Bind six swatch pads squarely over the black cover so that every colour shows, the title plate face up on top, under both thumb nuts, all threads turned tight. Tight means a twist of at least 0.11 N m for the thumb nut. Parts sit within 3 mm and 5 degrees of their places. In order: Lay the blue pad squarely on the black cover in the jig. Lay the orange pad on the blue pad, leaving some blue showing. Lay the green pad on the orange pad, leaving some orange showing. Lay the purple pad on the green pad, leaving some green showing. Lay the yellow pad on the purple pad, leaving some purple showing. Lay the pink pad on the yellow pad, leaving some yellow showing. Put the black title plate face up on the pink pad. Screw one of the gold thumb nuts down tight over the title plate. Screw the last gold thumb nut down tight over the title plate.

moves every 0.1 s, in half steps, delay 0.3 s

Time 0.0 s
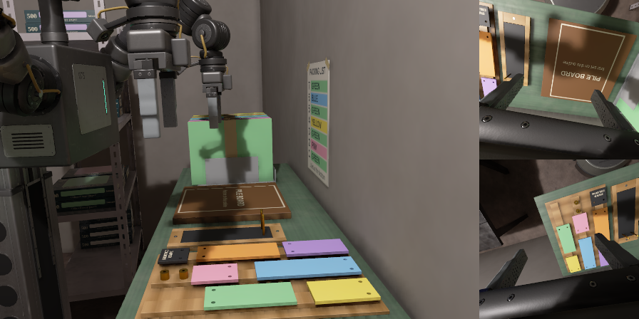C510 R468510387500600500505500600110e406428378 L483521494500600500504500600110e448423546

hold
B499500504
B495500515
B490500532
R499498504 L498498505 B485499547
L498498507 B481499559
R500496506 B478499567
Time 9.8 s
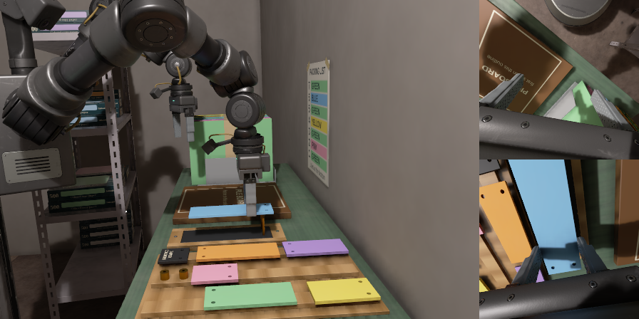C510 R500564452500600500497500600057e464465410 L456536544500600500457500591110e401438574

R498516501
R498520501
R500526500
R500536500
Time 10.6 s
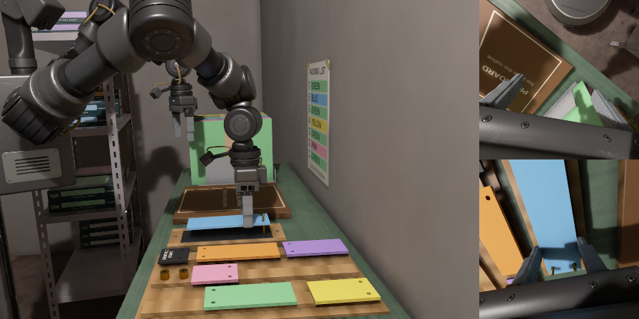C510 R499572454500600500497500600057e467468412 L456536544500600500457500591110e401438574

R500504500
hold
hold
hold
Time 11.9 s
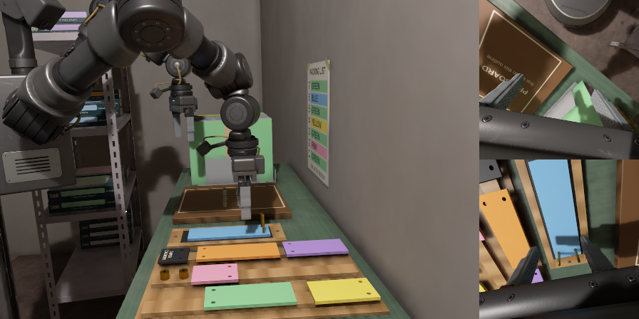C510 R497564449500600500497500600068e463465408 L456536544500600500457500591110e402438574

R460532427
R474538454
R488532479
R496520495
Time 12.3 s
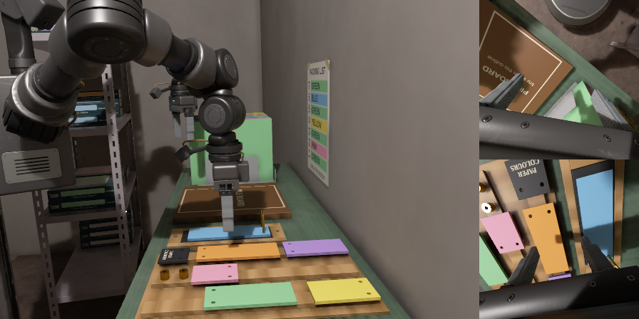C510 R488565432500600501499499600068e451471391 L456536544500600500458500591110e402438574

hold
hold
R500498500
hold
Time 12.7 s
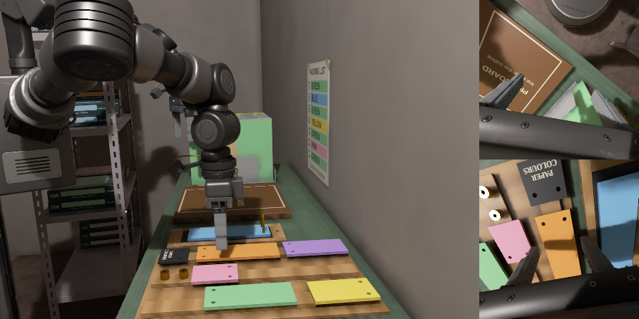C510 R485570427500600500499500600068e448477385 L456536544500600500457500591110e401438574

R500504500
R500510500
R500518500
R500526500
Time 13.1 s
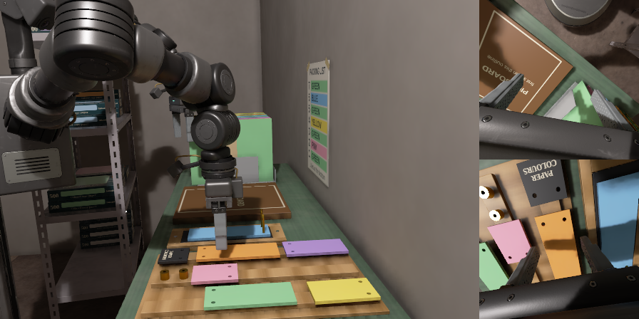C510 R485570427500600500499500600068e449477385 L456536544500600500457500591110e401438574

R500528500
R499524498
R500514500500500500460
R500504500500500500460
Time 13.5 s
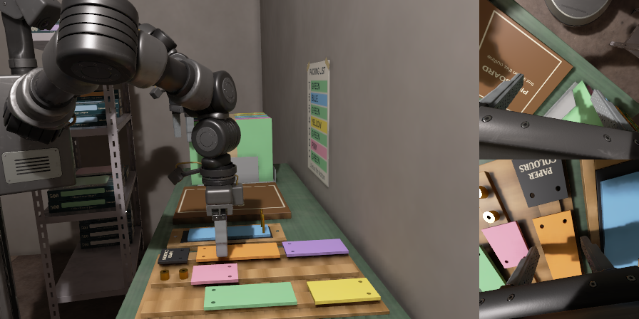C510 R485574427500600500499500600068e450478385 L456536544500600500457500591110e401438574

R500500500500500500460
R500498500500500500460
R498500501500500500490
R498498501500500500490
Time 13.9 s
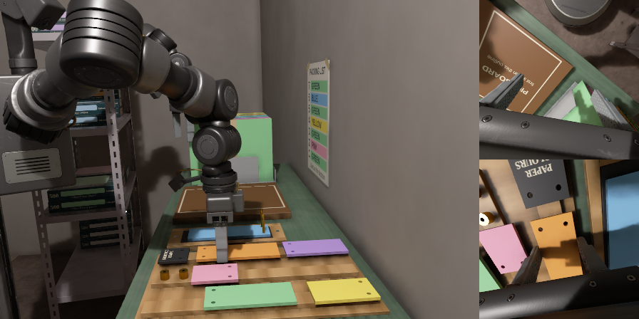C510 R486577427500600500499500600057e451480386 L456536544500600500457500591110e401438574

R500492500500500500490
R500480500
R501460504
R502440506
R503436509500484500500
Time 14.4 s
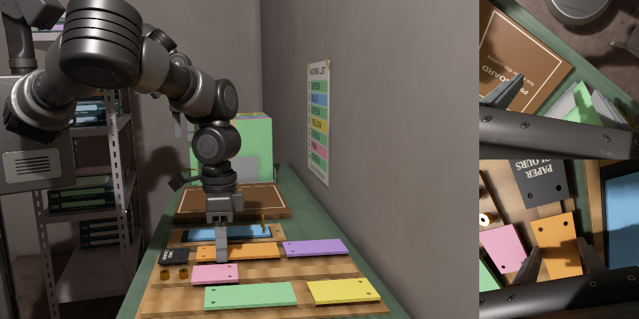C510 R485576427499600500499500600057e450479386 L456536544500600500457500591110e401438574

R505452513500454500500
R506472513500428500500
R508486512500416500500
R506492511500414500500e506490511
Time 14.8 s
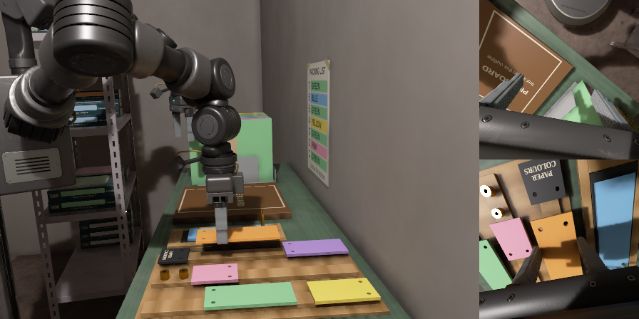C510 R486566428500600500496500600057e448474386 L456536544500600500457500591110e402438574

R505496513500412500500
R505498513500412500500
R506500513500412500500
R506500513500412500500
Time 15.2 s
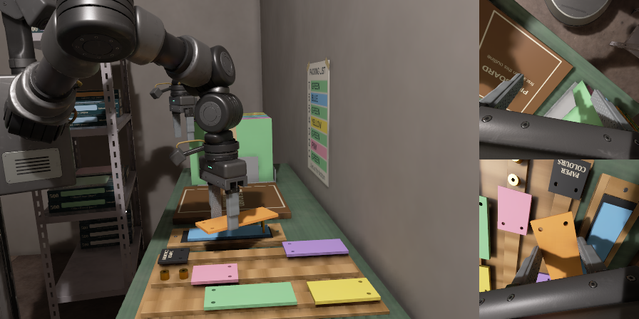C510 R487562430500600500445500583057e449470389 L456536544500600500457500591110e401438574

R506500513500414500500
R505500513500412500500
R505500513502414499500
R506500513502412499500
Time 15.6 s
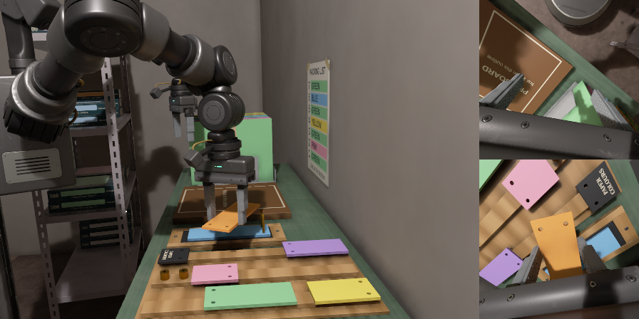C510 R488562433500600500407500536057e451468392 L456536544500600500457500591110e401438574

R506500513500412500500
R506500513499412498500
R506500513499412498500
R505500513500412500500
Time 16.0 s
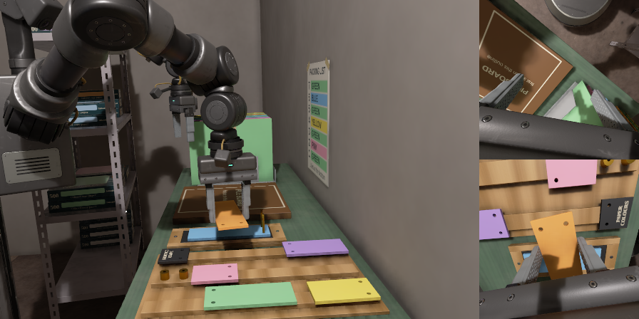C510 R490562436500600500403500476057e452465395 L456536544500600500457500591110e401438574

R505498513500412500500e509494514
R507500514500412500500
R507500514500412500500
R508500516500426500500
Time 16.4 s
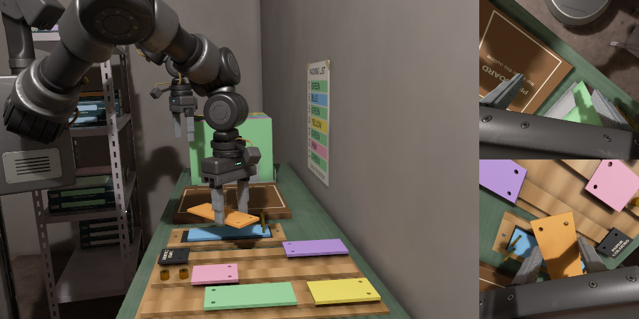C510 R491563438500600500434500425057e454463399 L456536544500600500457500591110e401438574

R510500522502446499500
R508500518500468500500
R506500511500484500500
hold
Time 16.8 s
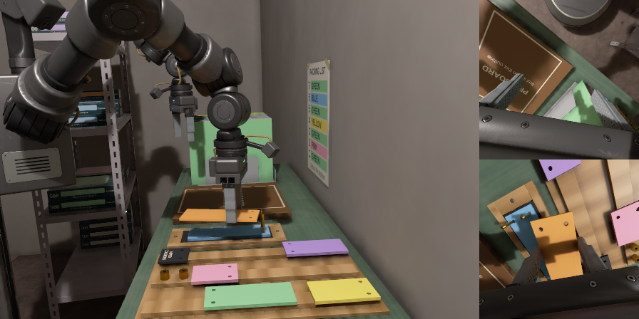C510 R492563441500600500487500401057e456461402 L456536544500600500457500591110e402438574

hold
hold
R503500508
R509500520
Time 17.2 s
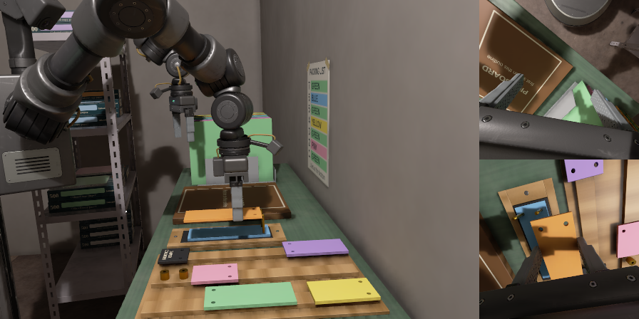C510 R494563444500600500502500400057e457460405 L456536544500600500457500591110e402438574

R517500537
R522502545
R521502542
R514502529
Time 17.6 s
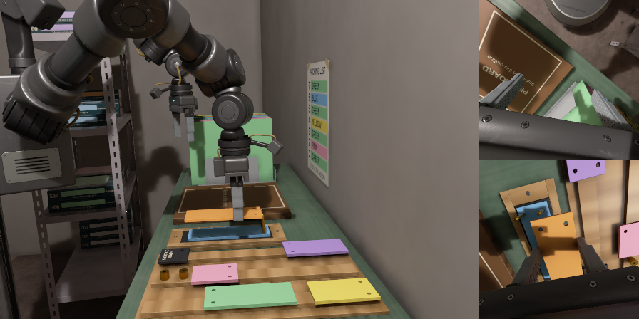C510 R494563445500600500502500400057e458460406 L456536544500600500457500591110e402438574

R507504514
R502508506
R500512500
R500516500
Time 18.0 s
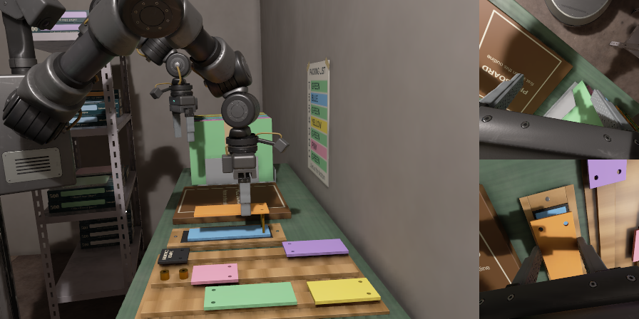C510 R498564453500600500502500400057e463459414 L456536544500600500457500591110e402438574

R500520500
R500522500
R500530500
R500536500
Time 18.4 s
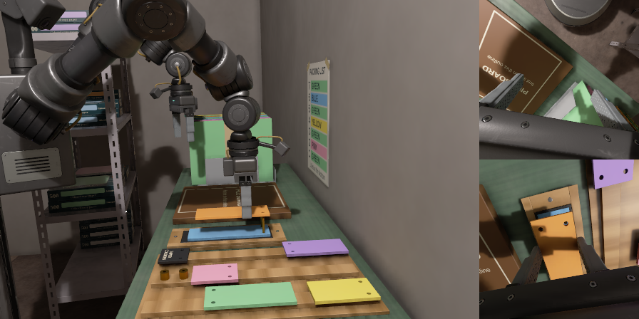C510 R499566453500600500502500400057e464460415 L456536544500600500457500591110e402438574

R500534500
R500526500500502500511
R498516501
R498506501500500500500
